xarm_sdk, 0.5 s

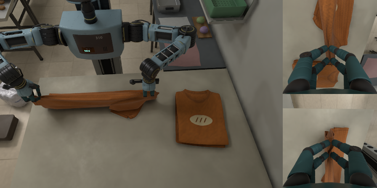R 371 -315 190, -8 0 -100, -100 0 8, 2, tips 18 -6 130, 19 12 130, -19 8 129, -19 -10 129. L 378 278 190, -8 0 -100, -100 0 8, 0, tips 19 4 131, 19 -11 132, -19 -7 131, -19 9 131. Base. Camera 887 210 1023, -51 3 -86, 6 100 0
right.set_servo_cartesian([370.8, -315.2, 189.8, 175.1, -0.2, -89.9])
right.set_gripper_position(12)
right.move_thumb(17.7, -5.9, 130.1)
right.move_index(18.6, 11.8, 130.0)
right.move_middle(-18.6, 8.0, 129.1)
right.move_ring(-18.6, -9.6, 129.1)
left.set_servo_cartesian([377.5, 277.6, 189.6, 175.3, -0.1, -90.1])
left.set_gripper_position(0)
left.move_thumb(18.7, 4.3, 130.9)
left.move_index(18.6, -11.4, 131.5)
left.move_middle(-18.6, -7.1, 131.5)
left.move_ring(-18.6, 8.9, 130.8)
base.move(0.0, 0.0, 0.0)

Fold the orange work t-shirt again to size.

right.set_servo_cartesian([408.3, -315.8, 150.1, 172.2, -0.1, -90.1])
right.set_gripper_position(0)
right.move_thumb(18.2, 21.8, 111.1)
right.move_index(18.6, -28.8, 100.0)
right.move_middle(-18.6, -28.9, 100.1)
right.move_ring(-18.6, 26.8, 101.1)
left.set_servo_cartesian([415.0, 277.8, 150.6, 172.0, -0.1, -90.1])
left.move_thumb(18.6, -24.7, 110.2)
left.move_index(18.6, 32.2, 96.9)
left.move_middle(-18.6, 34.6, 95.5)
left.move_ring(-18.6, -32.9, 96.8)
base.move(-0.2, 0.0, 0.0)
